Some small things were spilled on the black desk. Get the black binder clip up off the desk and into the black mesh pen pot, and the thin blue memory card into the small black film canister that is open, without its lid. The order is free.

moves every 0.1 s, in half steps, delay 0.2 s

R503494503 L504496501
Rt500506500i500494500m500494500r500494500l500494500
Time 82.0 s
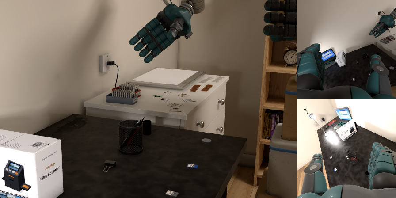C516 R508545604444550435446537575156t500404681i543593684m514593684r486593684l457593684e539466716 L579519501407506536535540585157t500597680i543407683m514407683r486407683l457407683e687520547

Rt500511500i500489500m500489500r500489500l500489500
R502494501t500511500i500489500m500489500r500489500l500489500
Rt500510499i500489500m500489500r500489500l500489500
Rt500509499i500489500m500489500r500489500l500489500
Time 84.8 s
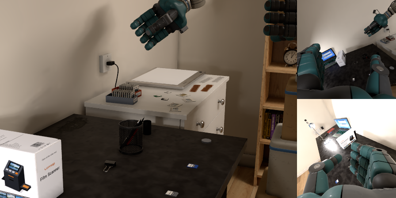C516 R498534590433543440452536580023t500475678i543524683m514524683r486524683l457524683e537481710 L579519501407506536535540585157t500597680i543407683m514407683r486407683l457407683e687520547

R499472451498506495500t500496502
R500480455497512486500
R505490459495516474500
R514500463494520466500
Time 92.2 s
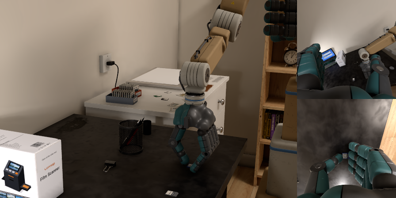C516 R536627542501600500591499459016t500475680i543516684m514516684r486516684l457516684e570530612 L579519501407506536535540585157t500597680i543407683m514407683r486407683l457407683e687521547

Rt500504500i500495500m500495500r500495500l500495500
Ri500495500m500495500r500495500l500495500
Rt500504501i500496500m500496500r500496500l500496500
hold
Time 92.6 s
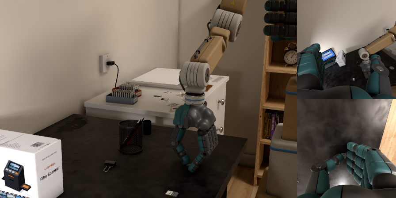C516 R536627542501600500591499459007t500478680i543511684m514511684r486511684l457511684e570530612 L579519501407506536535540585157t500597680i543407683m514407683r486407683l457407683e687521547

Rt500505499i500498499m500498499r500498499l500498499
Rt500518492i500492496m500492496r500492496l500492496
Rt500530484i500487493m500487493r500486493l500487493
Rt500534481i500484492m500484492r500484492l500485492
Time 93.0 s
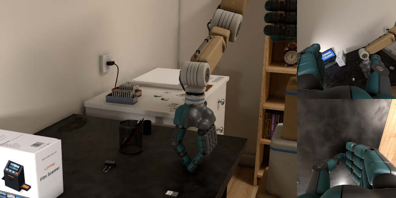C516 R536627542501600500591499459004t500479680i543509684m514509684r486509684l457509684e570530612 L579519501407506536535540585157t500597680i543407683m514407683r486407683l457407683e687521547

hold
hold
R507494505
R507488505
R504476506498502499500
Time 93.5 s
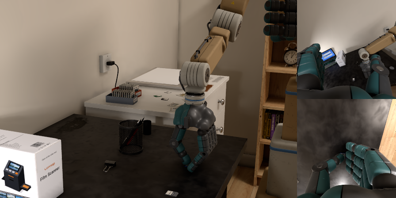C516 R536627542501600500591499459004t500479680i543509684m514509684r486509684l457509684e570531612 L579519501407506536535540585157t500597680i543407683m514407683r486407683l457407683e687521547

R506468513500506500500
R508472529500514500500
R511480545500522500500 L505496504
R515490561500530500500
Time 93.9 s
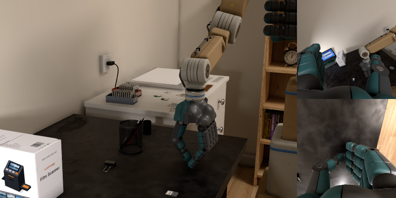C516 R537623543501600499590498456004t500479680i543509684m514509684r486509684l457509684e570534618 L579519500407506536535540585157t500597680i543407683m514407683r486407683l457407683e687521547

R518496567500534500500
R516500570501536498500
R516500570501538498500
R518498571500538500500
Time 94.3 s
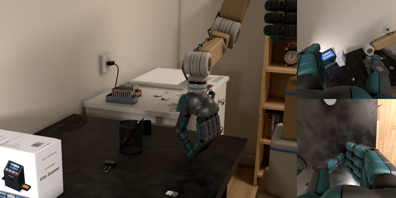C516 R540621556501600499578498437004t500479680i543509684m514509684r486509684l457509684e574541633 L579519501407506536535540585157t500597680i543407683m514407683r486407683l457407683e687521547

R518498571500536500500
R518498571501536498500
R518500571501536498500
R517500568502536501500
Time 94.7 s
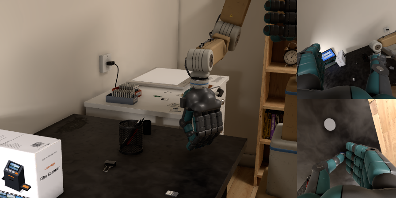C516 R543622571501600498557498418004t500479680i543509684m514509684r486509684l457509684e578544649 L579519501407506536535540585157t500597680i543407683m514407683r486407683l457407683e687521547

R517498568502538501500
R519498569501538498500
R518498571501536498500
R516498570500536500500
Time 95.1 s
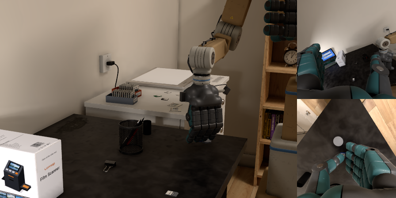C516 R546622586500600498531498405004t500479680i543509684m514509684r486509684l457509684e582545664 L579519501407506536535540585157t500597680i543407683m514407683r486407683l457407683e687521547

R517498568500536500500
R519500569501536498500
R519500569501536498500
R517500568500534500500
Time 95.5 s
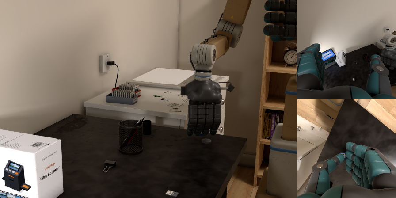C516 R550622601500600498504498400004t500479680i543509684m514509684r486509684l457509684e586543678 L579519501407506536535540585157t500597680i543407683m514407683r486407683l457407683e687520547

R517500562500532500500
R513504550500526500500
R509508533500518500500
R506510517502510501500
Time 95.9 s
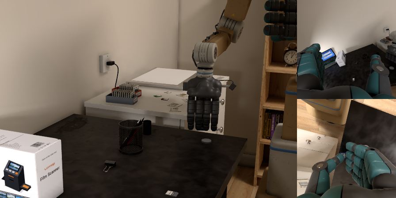C516 R553622615500600498479498402004t500479680i543509684m514509684r486509684l457509684e590540690 L579519501407506536535540585157t500597680i543407683m514407683r486407683l457407683e687520547

R503508508
hold
hold
hold
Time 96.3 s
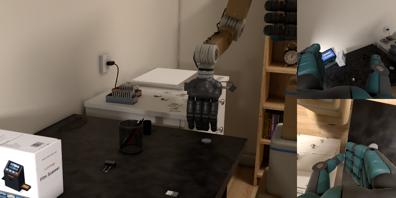C516 R554625619499600499472499404004t500479680i543509684m514509684r486509684l457509684e591540691 L579519501407506536535540585157t500597680i543407683m514407683r486407683l457407683e686520547

hold
R502498501
R505498498500504500500
R508498495498508499500
R512500492500508500500
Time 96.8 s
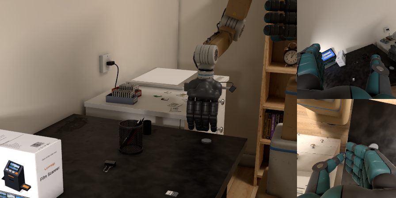C516 R554625618499600499471498404004t500479680i543509684m514509684r486509684l457509684e591540691 L579519501407506536535540585157t500597680i543407683m514407683r486407683l457407683e687520547

R514502490500506500500
R515502489
R512504490
R508506495
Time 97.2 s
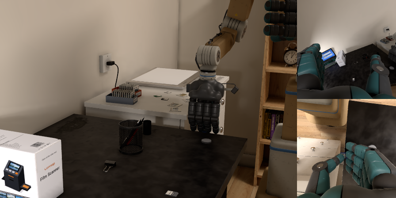C516 R556626616500600498467498406004t500479680i543509684m514509684r486509684l457509684e594541689 L579519501407506536535540585157t500597680i543407683m514407683r486407683l457407683e687520547

R504504500
R502502501t500530484i500487494m500487494r500487494l500487494
Rt500517492i500498497m500498497r500498497l500499497
Rt500500498i500511499m500510499r500510499l500511499
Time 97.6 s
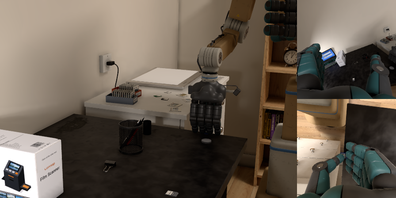C516 R557627615499600498467498406004t500479680i543509684m514509684r486509684l457509684e595542687 L579519501407506536535540585157t500597680i543407683m514407683r486407683l457407683e686520547

Rt500493501i500515500m500515500r500515500l500515500
Rt500491502m500515501r500515501
Ri500510501m500512501r500512501l500509501
Rt500495501i500506501m500509501r500508501l500506501
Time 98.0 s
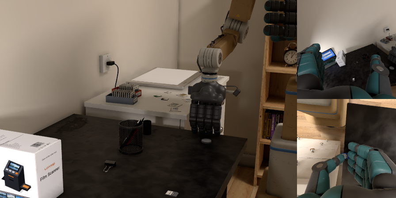C516 R557627615500600498467498406021t500476680i543522683m514522683r486522683l457522683e595542687 L579519501407506536535540585157t500597680i543407683m514407683r486407683l457407683e686520547

Rt500498500i500504500m500506500r500506500
R504496501
R503492503i500501500r500503500
R503490508492500503500i500498500m500499500r500499500l500498500
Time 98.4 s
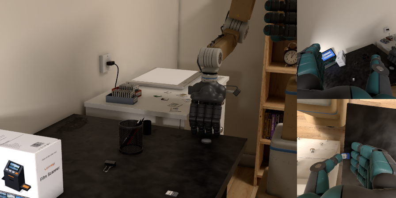C516 R557627615500600498467498406029t500473680i543527684m514527684r486527684l457527684e595542687 L579519501407506536535540585157t500597680i543407683m514407683r486407683l457407683e686520547

R507492515483500506500i500497500m500497500r500497500l500497500
R509496523476500508500
R508500524470500510500i500498500m500498500r500498500l500498500
R507502520468500511500
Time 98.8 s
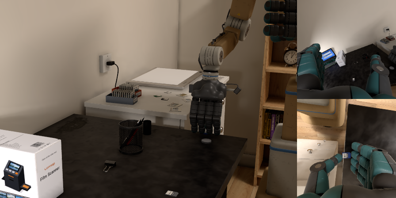C516 R558626618495599485468484407027t500473680i543525684m514525684r486525684l457525684e599539696 L579519501407506536535540585157t500597680i543407683m514407683r486407683l457407683e687520547

R507504515465500513500
R505506508465500513500
R505508508466500511500
R505506508466498511500
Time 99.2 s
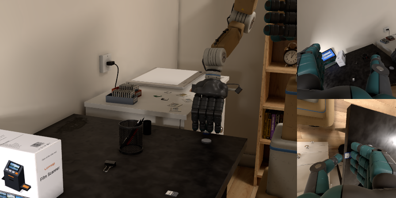C516 R559628620487592464470462413026t500473680i543525684m514525684r486525684l457525684e607532708 L579519501407506536535540585157t500597680i543407683m514407683r486407683l457407683e686520547

R507506511466498511500
R507506509469500509500
R503504508475502510500
R505502504480500507500
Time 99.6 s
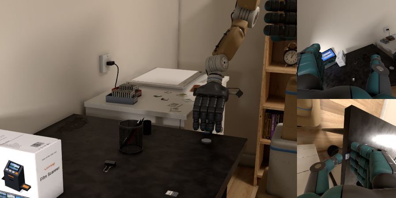C516 R560629621481579442474439425026t500473680i543525684m514525684r486525684l457525684e612528713 L579519501407506536535540585157t500597680i543407683m514407683r486407683l457407683e686520547

R503502503483500506500
R503502503483500506500
R502502505485500505500
R504502506485500505500
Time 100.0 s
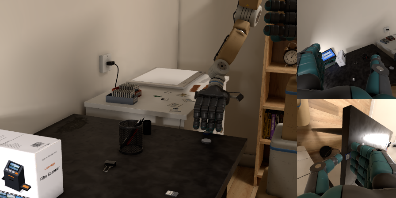C516 R560630622477570432477428434026t500473680i543525684m514525684r486525684l457525684e613528713 L579519501407506536535540585157t500597680i543407683m514407683r486407683l457407683e686520547

R505502504485500505500
R503502503485500505500
R501502503485500505500
R500500504487500506500
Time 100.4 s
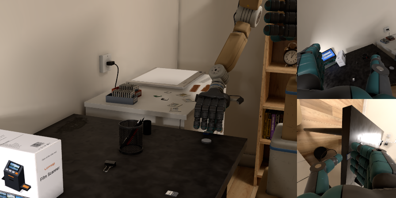C516 R560631623475561425480421442026t500473680i543525684m514525684r486525684l457525684e613528712 L579519501407506536535540585157t500597680i543407683m514407683r486407683l457407683e686520547

hold
hold
hold
hold
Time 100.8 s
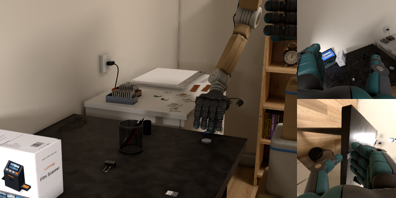C516 R560631623473556422482417447026t500473680i543525684m514525684r486525684l457525684e613529711 L579519501407506536535540585157t500597680i543407683m514407683r486407683l457407683e686520547

hold
hold
R500498500
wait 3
R503502497t500497500i500502500m500502500r500502500l500502500
R502506494
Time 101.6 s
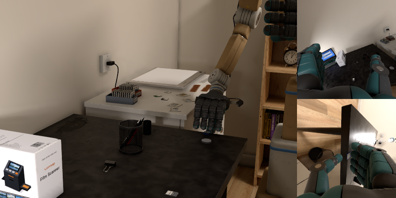C516 R560631623473556422482417447026t500473680i543525684m514525684r486525684l457525684e613529711 L579519501407506536535540585157t500597680i543407683m514407683r486407683l457407683e686520547

R503506493
R502506494t500499500
R500506496
R495504496
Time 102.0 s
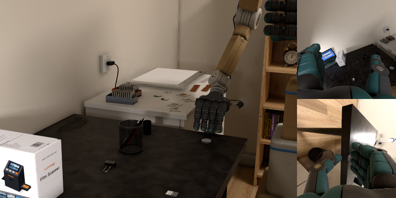C516 R560633621473556422482417447030t500470680i543526684m514526684r486526684l457526684e612531709 L579519501407506536535540585157t500597680i543407683m514407683r486407683l457407683e686520547

R493502495
R493502495
R497504497
R500504500
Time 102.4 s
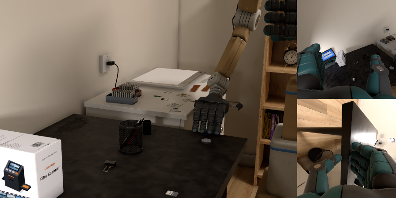C516 R558635620473556422482417447031t500470680i543527684m514527684r486527684l457527684e611532707 L579519501407506536535540585157t500597680i543407683m514407683r486407683l457407683e686520547

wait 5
Rm500498500r500498500
hold
hold
Rm500498499r500498499
Rm500497499r500497499
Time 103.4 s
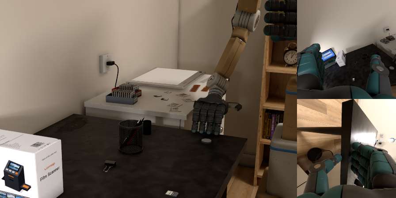C516 R558635620473556421482417447031t500470680i543528684m514528684r486528684l457528684e610532707 L579519501407506536535540585157t500597680i543407683m514407683r486407683l457407683e686520547

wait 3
R503502503
Rm500497499r500497499
hold
hold
R504502506t500503499m500498499r500498499
R505502508t500505498i500498499l500498499
R505502510
R505500510t500503499
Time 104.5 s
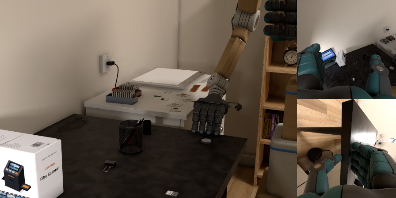C516 R558635620473556421482417447030t500472680i543528683m514528683r486528683l457527683e610532707 L579519501407506536535540585157t500597680i543407683m514407683r486407683l457407683e686520547

R507500511t500502500i500498500m500498500r500498500l500498500
R507498511
R505498510
R503498508
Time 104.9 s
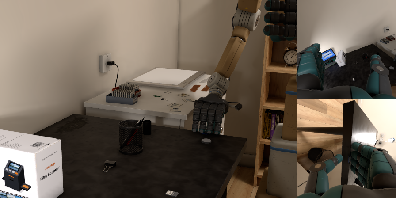C516 R559635622473556421482417447026t500475679i543527683m514527683r486527683l457527683e611531708 L579519501407506536535540585157t500597680i543407683m514407683r486407683l457407683e686520547

R504498506
Rt500501500i500498500m500498500r500498500l500498500
R503498503
Rt500501500
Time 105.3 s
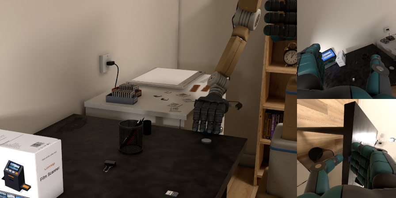C516 R559634623473556422482417447025t500475679i543526683m514526683r486526683l457526683e611531709 L579519501407506536535540585157t500597680i543407683m514407683r486407683l457407683e686520547

Rt500501500i500498500m500498500r500498500l500498500
Rt500501500
Rt500501500
Ri500498499m500498499r500498499l500498499
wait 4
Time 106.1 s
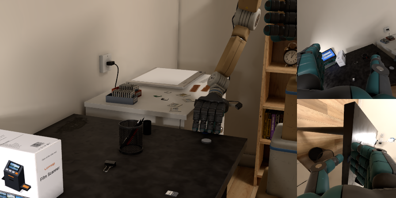C516 R559634623473556421482417447022t500476679i543525683m514525683r486525683l457525683e611531709 L579519501407506536535540585157t500597680i543407683m514407683r486407683l457407683e686520547

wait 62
R504498501
hold
Rt500501500
hold
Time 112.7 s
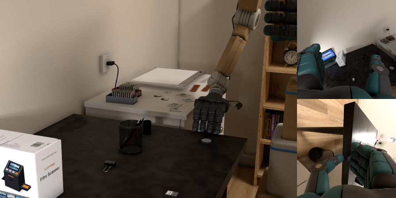C516 R559634623473556422482417447022t500477679i543524683m514524683r486525683l457524683e611531709 L579519501407506536535540585157t500597680i543407683m514407683r486407683l457407683e686520547

R503498503
hold
hold
R502496501i500498500m500498500r500498500l500498500
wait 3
Rt500501500
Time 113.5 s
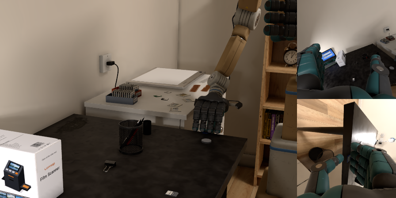C516 R559634623473556422482417447019t500478679i543523683m514523683r486523683l457523683e611531709 L579519501407506536535540585157t500597680i543407683m514407683r486407683l457407683e686520547

hold
Ri500499500m500499500r500499500l500499500
hold
hold
hold
Ri500498500m500498500r500498500l500498500
hold
hold
hold
Rt500501500
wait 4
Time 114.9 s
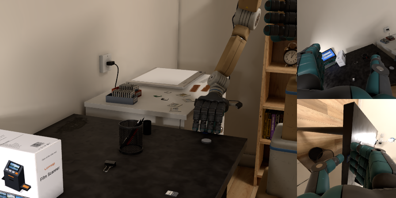C516 R559634623473556422482417447018t500479679i543522683m514522683r486522683l457522683e611531709 L579519501407506536535540585157t500597680i543407683m514407683r486407683l457407683e686520547

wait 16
R502498501
hold
Ri500498500m500498500r500498500l500498500
R502496501
Rt500501500
hold
hold
Rt500501500i500498499m500498499r500498499l500498499
hold
hold
R502498501i500499500m500499500r500499500l500499500
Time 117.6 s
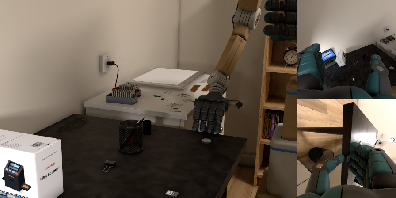C516 R559633623473556422482417447015t500480679i543521683m514521683r486521683l457521683e612530710 L579519501407506536535540585157t500597680i543407683m514407683r486407683l457407683e686520547

hold
hold
hold
hold
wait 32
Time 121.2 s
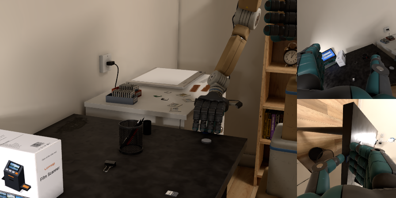C516 R559633623473556422482417447015t500480679i543521683m514521683r486521683l457521683e612530710 L579519501407506536535540585157t500597680i543407683m514407683r486407683l457407683e686520547

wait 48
R503496499
hold
hold
hold
R500496500
hold
hold
Ri500499500m500499500r500499500l500499500
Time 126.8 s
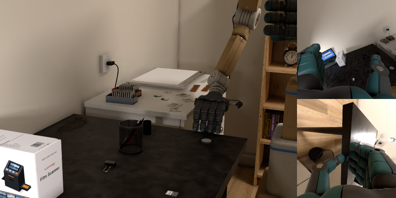C516 R559633623473556422482417447014t500480679i543520683m514520683r486520683l457520683e612530710 L579519501407506536535540585157t500597680i543407683m514407683r486407683l457407683e686520547

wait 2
R503496499t500501501
hold
Rt500501500
R502496501t500502500i500498500m500498500r500498500l500498500
Rt500503499
R502496501t500504499
R502496501i500498499m500498499r500498499l500498499
